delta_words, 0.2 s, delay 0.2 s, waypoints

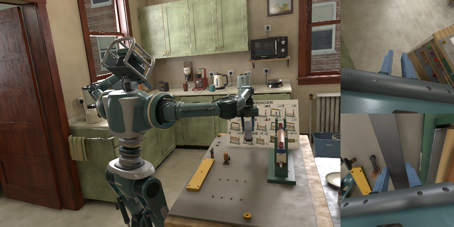R 379 465 1420, 0 100 0, 97 0 -25, 37. L -182 269 2061, 54 76 35, 54 1 -84, 20. Base. Camera 655, -2 23 97, 100 10 0

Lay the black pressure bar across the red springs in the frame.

R right 15 up 33 near 13 close 7 L left 1 away 1 B500500500
